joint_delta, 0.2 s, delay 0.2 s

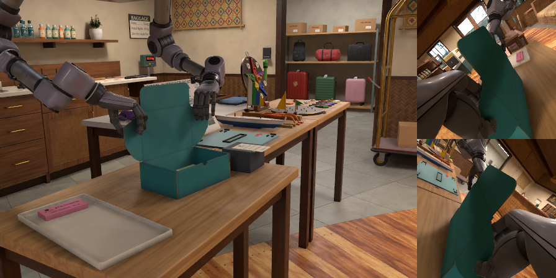R joints -44 17 106 -102 44 86, 183 -142 182, 14 22 -97, 52 82 26, 22, tips 16 28 124, 22 66 125, 5 66 124, -12 64 122, -32 64 109. L joints -33 22 101 -102 59 85, 219 156 183, 8 -25 -97, -30 92 -26, 17, tips 17 -34 123, 22 -65 125, 5 -65 124, -12 -63 121, -32 -64 110. Torso joints 702. Base. Camera 974 -936 406, -54 81 -22, 84 55 -2

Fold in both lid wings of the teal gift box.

R599521463472681461479t500512497i499491498m500497500r500497500l500498500 L605482446451690430483t499493498i499508498m500502500r500502500l500502500 B500500500
